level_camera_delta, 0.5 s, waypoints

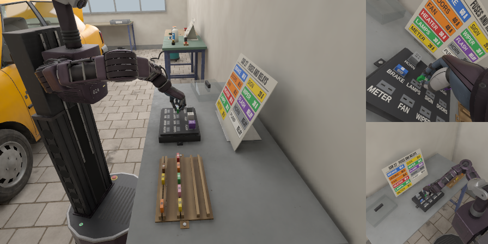R -33 445 870, 0 100 0, 100 0 5, 4, tips 12 30 104, 20 46 106, 5 47 105, -8 36 47, -18 35 43. Base. Camera 526, -1 51 86, 100 2 0

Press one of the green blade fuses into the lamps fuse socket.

R499506500500500500496t502513495i498493497m500494497r500500500l501499500 B500500500
